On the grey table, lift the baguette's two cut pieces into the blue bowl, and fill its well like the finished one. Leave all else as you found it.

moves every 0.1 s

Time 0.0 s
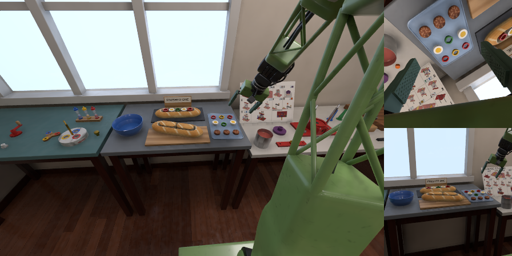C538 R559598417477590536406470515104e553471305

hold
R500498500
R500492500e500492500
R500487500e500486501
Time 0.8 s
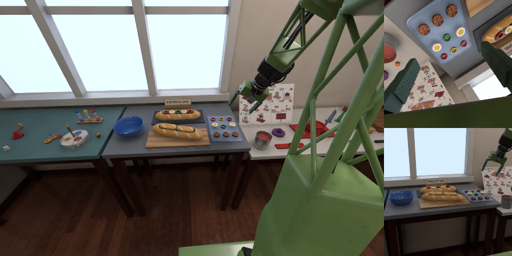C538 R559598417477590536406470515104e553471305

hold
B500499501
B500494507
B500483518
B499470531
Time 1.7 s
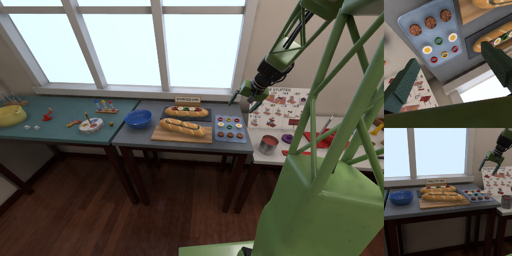C538 R559599417477590536406470516104e552471305

B490443562
B488447560
R500500500 B486453555
B487461547
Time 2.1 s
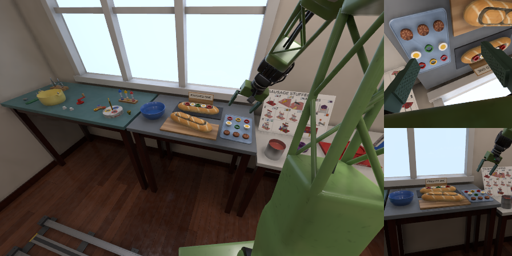C538 R559598417477590536406470515104e553471305

B488470537
B491480526
B496490514
hold
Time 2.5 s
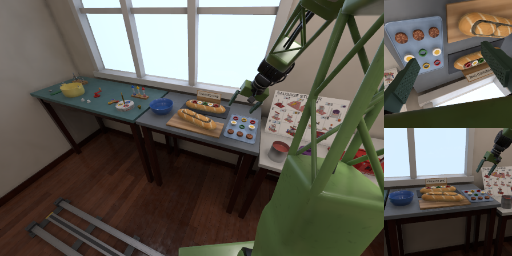C538 R559598417477590536406470515104e552471305

hold
hold
hold
hold
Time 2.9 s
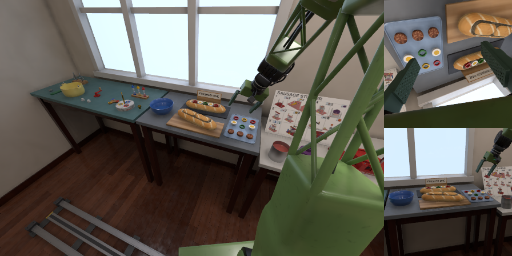C538 R559598417477590536406470515104e553471305

R491503507501496499500
R482507515501491497460
R472512524501486496460
R465513530502482495460
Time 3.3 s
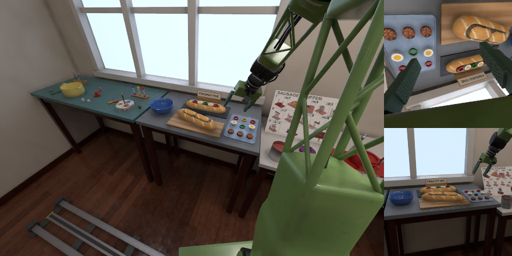C538 R552601424476591534404473503094e551473312

R461515533503481495460
R461515533503481495470
R461515532503481495500
R461515533503481496500
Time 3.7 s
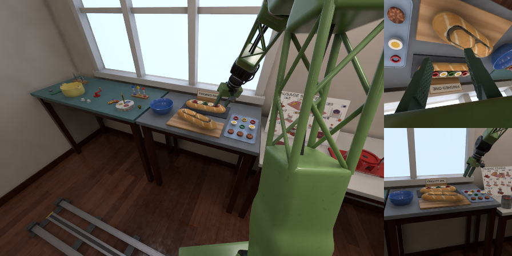C538 R535608438474592530405482474051e546478328

R461514533503481496500
R462515533503482496500
R461515532504482496500
R462514532504481496500
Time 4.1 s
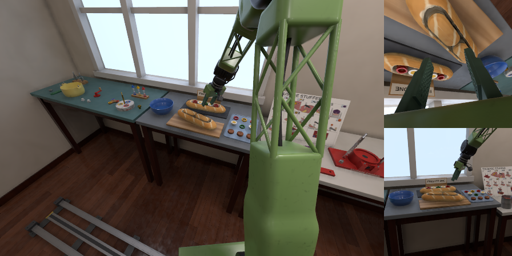C538 R520614451473592527414489451051e540485344

R462514533504481496500
R463515532504482496500
R470512525504486496500
R479507517503490498500
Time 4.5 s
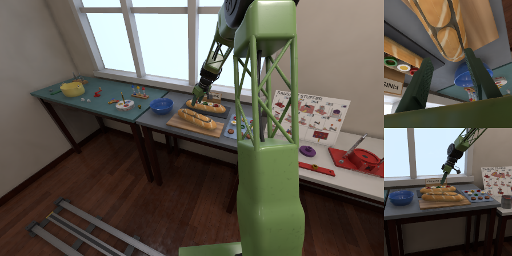C538 R503620466472593524432498427051e532494357

R490503508502495499500
hold
R500500500500500500500
hold
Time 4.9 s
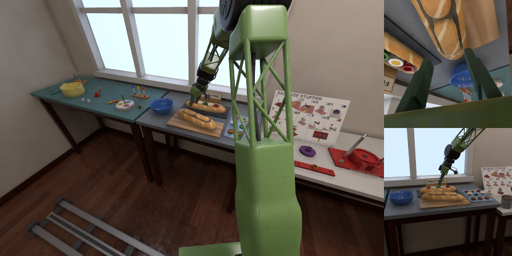C538 R500621468472593524435500424051e530495360

hold
R498506501
R495515504
R491525506500499500500
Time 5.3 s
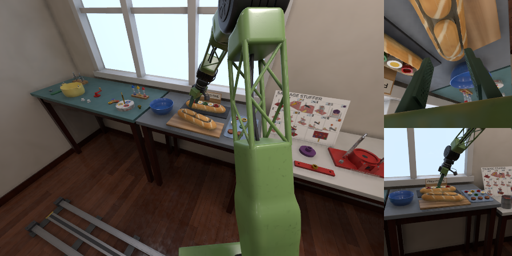C538 R500623469472593524435500424051e530497362

R489529507
R490526507
R493518505
R497508501
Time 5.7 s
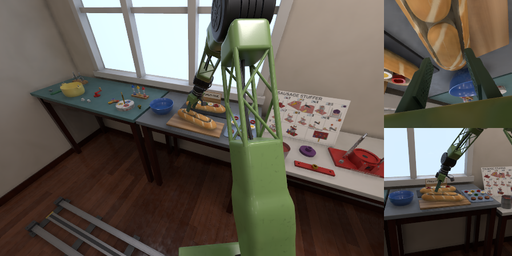C538 R495635472472593524436500423051e527502369

hold
R500499500
hold
hold
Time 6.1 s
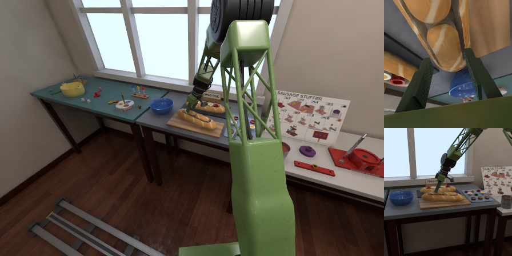C538 R495636472472593524436500423051e527502369

hold
R498504501500499500500
R497509502
R497512502
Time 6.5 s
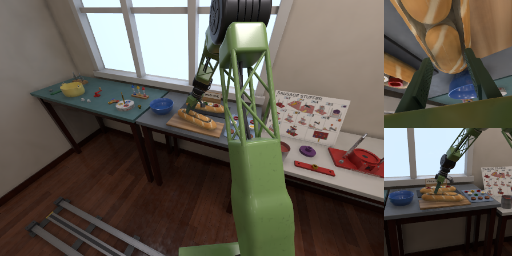C538 R494638472471593524437500423051e526503371

R497511502
R497508502
R499504501
R500502500
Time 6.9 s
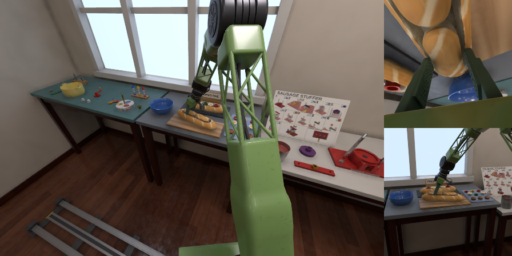C538 R493641473471593523437500423051e525505373

hold
hold
R500501501500500500486
hold
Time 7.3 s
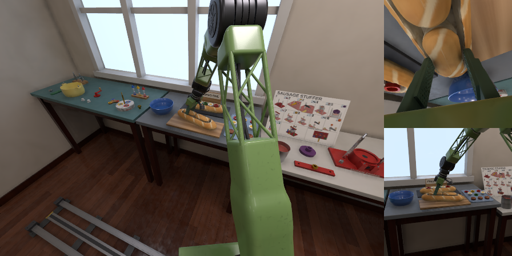C538 R493641473471593523437500423045e525505373

hold
hold
hold
hold
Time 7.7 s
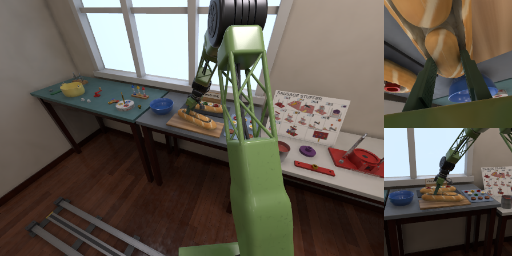C538 R493641473471593523437500423038e525505373

hold
R500489500
R499478501
R492472505
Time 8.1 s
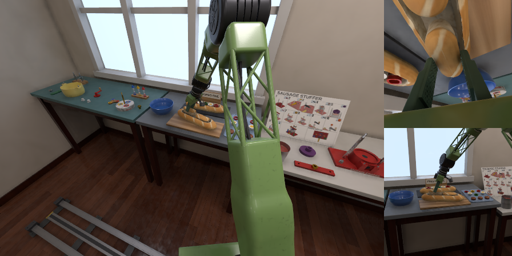C538 R493635474471593523437500423038e526504371

R483474512
R472483521
R465492527
R460500531
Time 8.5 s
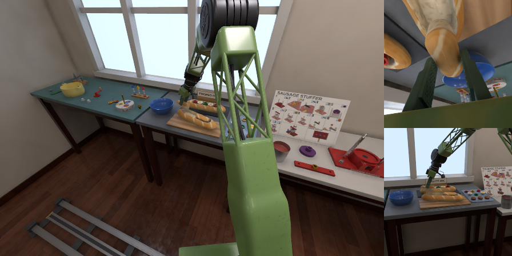C538 R480629483471593523437500423038e520506372

R460499530501501500500
R460499530
R460500530
R460500530
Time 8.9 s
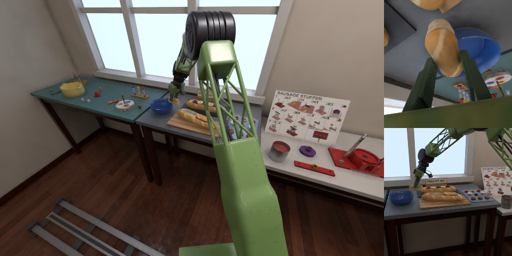C538 R462628497472593524436500423038e510516381

R460500530500501501500
R461501530
R464505528
R473510520
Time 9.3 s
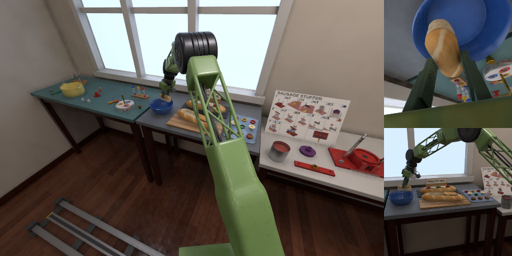C538 R446630509472593523436499424038e500529391

R485513511
R495509504
hold
R500500500
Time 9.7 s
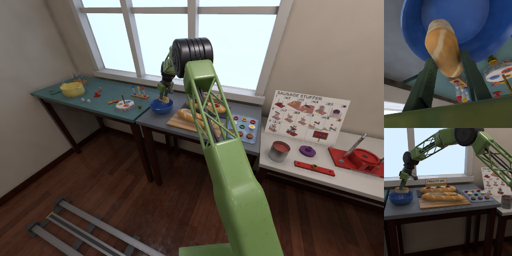C538 R444633511471593524435500424038e498534394

hold
hold
hold
R501507501
R502516502
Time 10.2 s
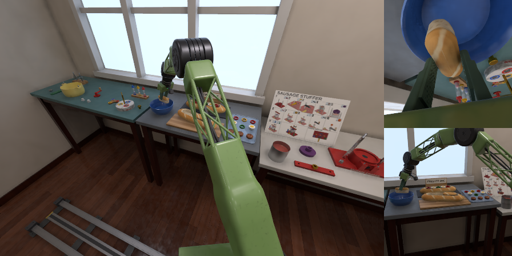C538 R444634511471593524435500424038e498534394

R502526502
R501532500
R500530500
R500522500
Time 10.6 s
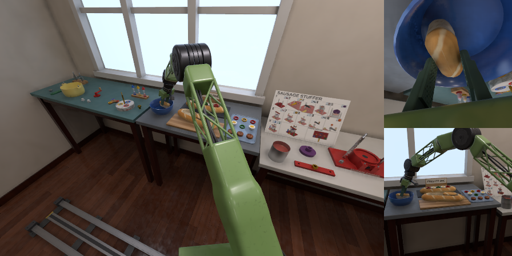C538 R444647512471593524435500424038e497539397

R500511499
R500506500500500500511
R500502500
hold
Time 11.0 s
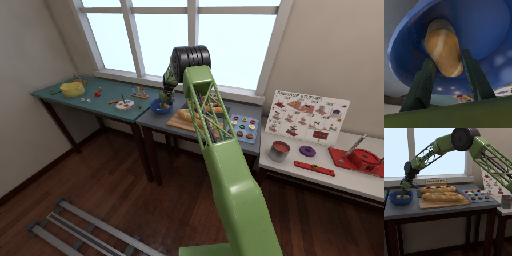C538 R444650512471593524435500424049e497540398

hold
hold
hold
R500488500
R501475500
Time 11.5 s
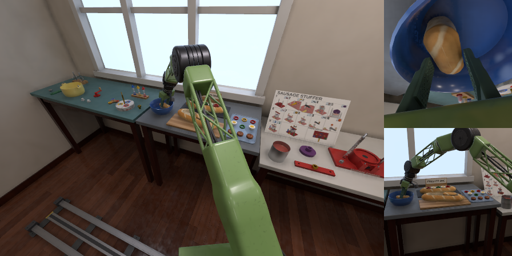C538 R444646512471593524435500424049e497539398

R503465497
R508464494
R520473484
R533486475
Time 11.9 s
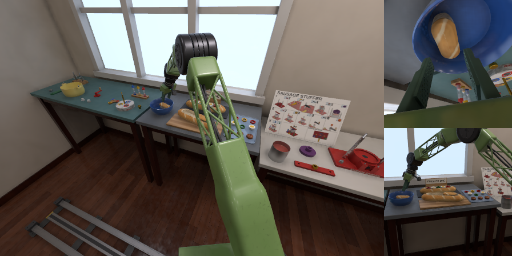C538 R451634507471593524435500424049e501530392

R540493470
R541494467
R542495466
R542495467
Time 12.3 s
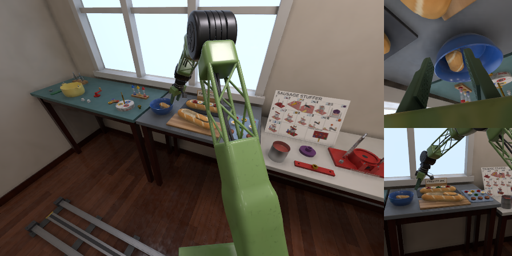C538 R469631492471592525435500424049e511516382

R543495467499499499500
R543495467
R542495467
R542495467
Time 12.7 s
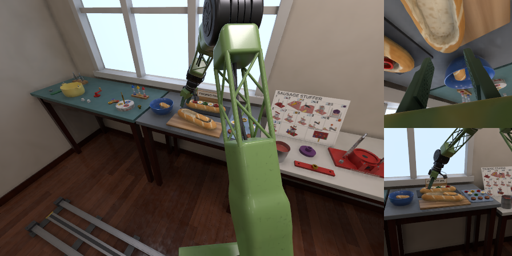C538 R487629477471593524436500423049e522504371

R542495467500499500500
R542495467
R542496467
R542498468
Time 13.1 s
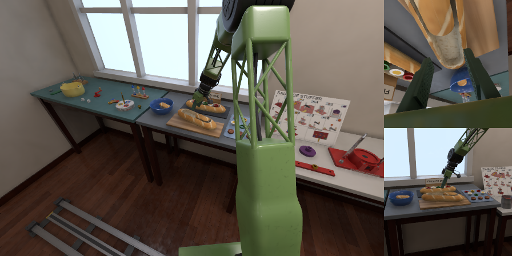C538 R506627463471592524437500423049e532495360

R537505471
R530514477
R516520488
R503521497
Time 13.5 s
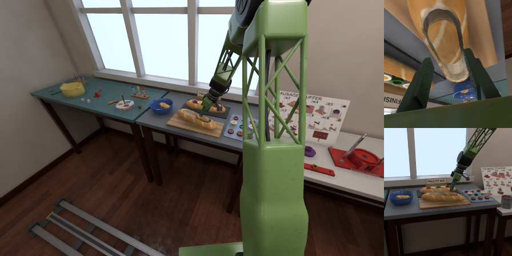C538 R516632455470592524437500423049e538493357

R498514502
hold
R500500500
hold
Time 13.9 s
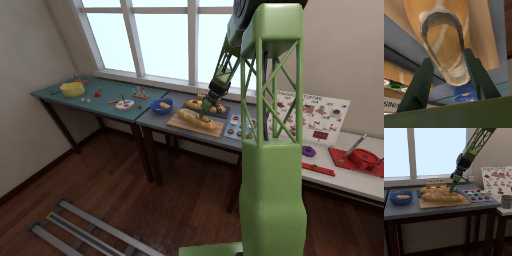C538 R516636455471593524437500423049e538494359

hold
hold
R499505501
R497509502
R496512502
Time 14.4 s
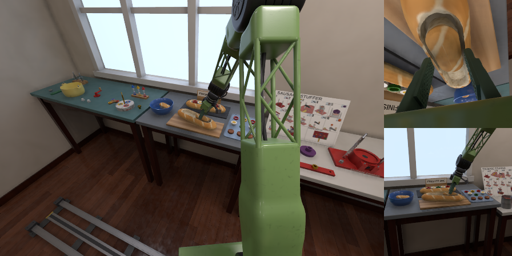C538 R515638455471593524437500423049e538495361

R497511502
R498507502
R499503501
hold
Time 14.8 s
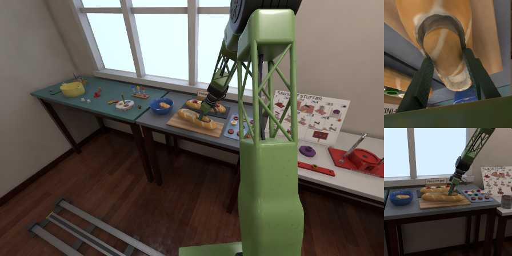C538 R514641456471593524437500423049e537497363

R499501500500499500488
hold
R500501500500500500500
R500500500
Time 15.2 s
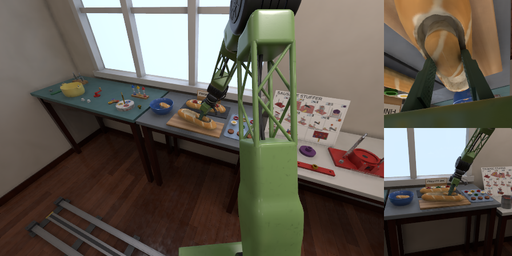C538 R514641456471593524437500422040e537497363

hold
hold
hold
R499489501
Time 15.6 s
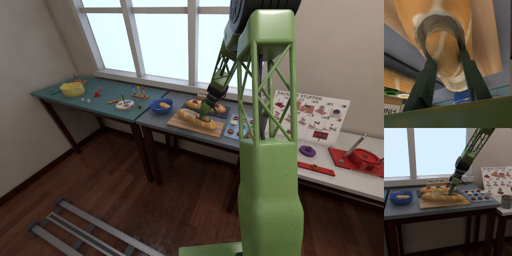C538 R514641456471593523437500422038e537497363

R496478503
R485472508
R472475515
R462485520
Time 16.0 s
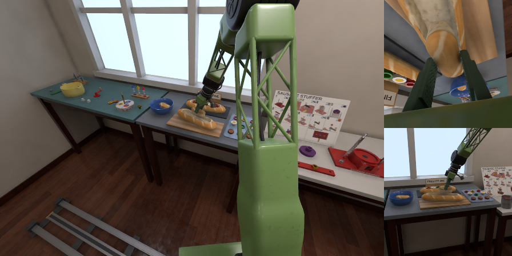C538 R505630461471593524437500422038e534494359

R457494523500501500500
R455499525
R455499525
R455500524
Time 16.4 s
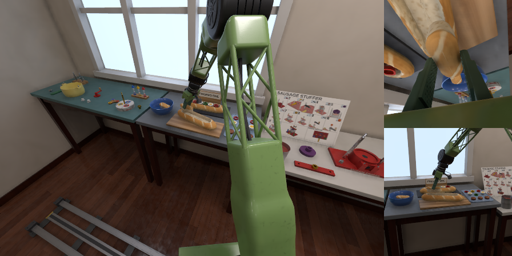C538 R486629472471593523436500423038e524500365

R455500524
R455499524
R455499525
R455500525
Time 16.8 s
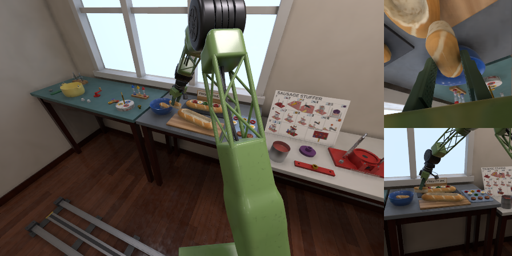C538 R466629483471593523436500423038e513507373

R456499524500501501500
R455499524
R455500524
R455502525501500500500
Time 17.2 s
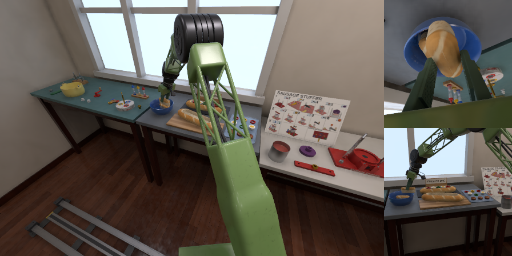C538 R447629494471593523436499423038e502517380

R459504523
R470509516
R482512510
R492508505
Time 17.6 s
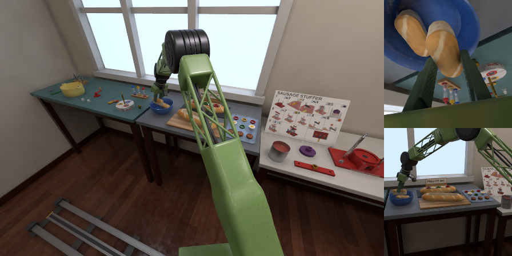C538 R435633500472593524436500423038e493527386

R498503501
hold
hold
R500508500
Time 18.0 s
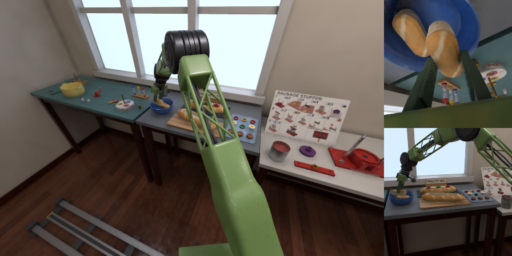C538 R435633500471593524436500423038e493527387

R500517500
R501527500
R501531499
R500528499
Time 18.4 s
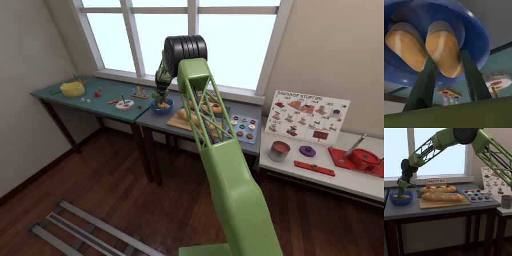C538 R435645500471593524436500423038e492531390

R500522500
R501513500
R500505500500501500511
hold
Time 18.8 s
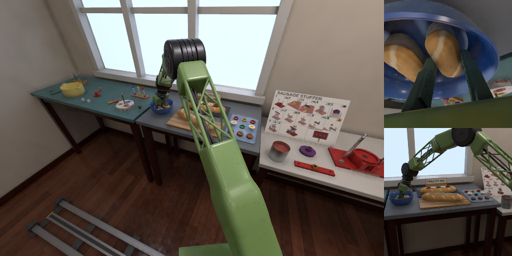C538 R435650500471593524435500424044e491534392

R500500500
hold
hold
hold
R500487500
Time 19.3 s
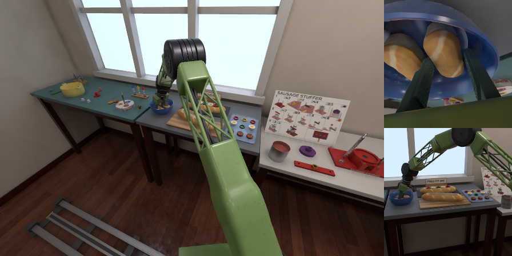C538 R435650500471593524435500424049e491534391

R500474500
R502462498
R506462496500498499500
R520473489502490497500
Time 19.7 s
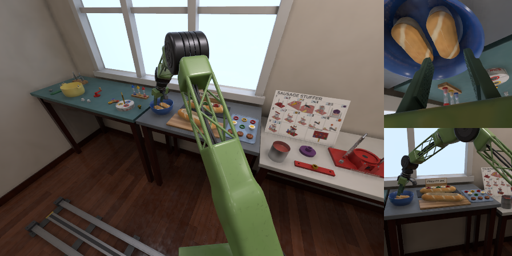C538 R436636499472593524436500423049e493527387

R534489482504482494500
R544499477505477493500
R547501474506474492500
R550501473506473491500
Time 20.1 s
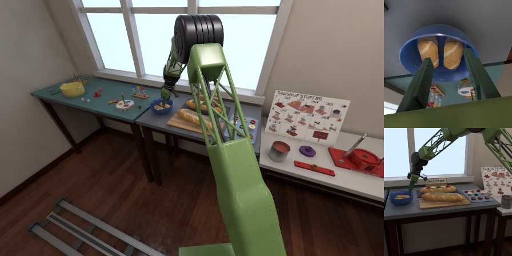C538 R451633491473594523460510409049e503517380

R550502473506473491500
R550503474506473491500
R550502474506474491500
R549502473505474491500
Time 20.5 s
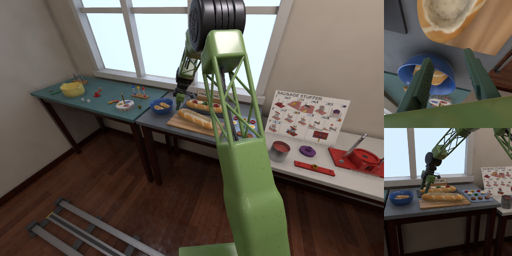C538 R476634478477595522507524403049e514507372

R550502474505473491500
R550502474506473491500
R550502474506473491500
R549501474506473491500
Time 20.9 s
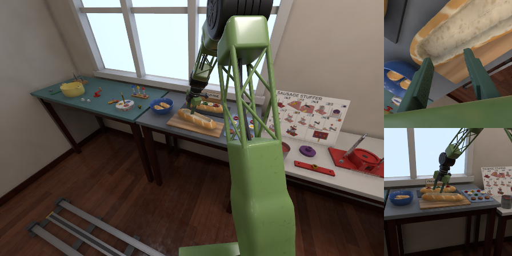C538 R495635467480596522543528414049e525499365

R549502475505474491500
R549501474506474491500
R549502474506473491500
R549502475506474491500
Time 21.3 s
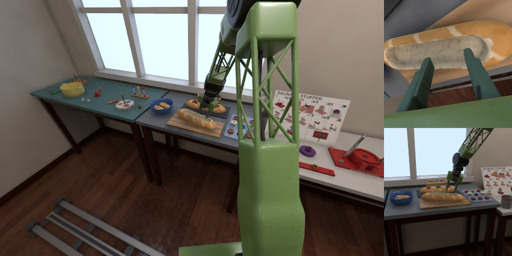C538 R519635454484596524580527446049e536493357

R548502476505475491500
R545501476505475491500
R543501478505476492500
R542502479505478492500
